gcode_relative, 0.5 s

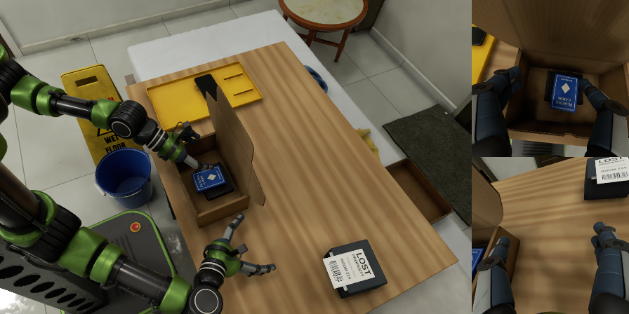R 450 -345 924, 84 11 -53, 2 -99 -17, 126, tips 0 -75 146, 12 74 147, -12 74 147. L 442 -44 949, 71 0 -71, -1 -100 -1, 90, tips 0 54 146, 12 -53 147, -12 -53 147. Base. Camera 252 -547 1775, 28 45 -85, 88 -47 4

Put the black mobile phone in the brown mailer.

T1 G91 G1 X-0.1 Y0.3 Z0.2
T2 G91 G1 X9.3 Y135.9 Z1.3 A-13.3 B11.7 C24.2 S90.7
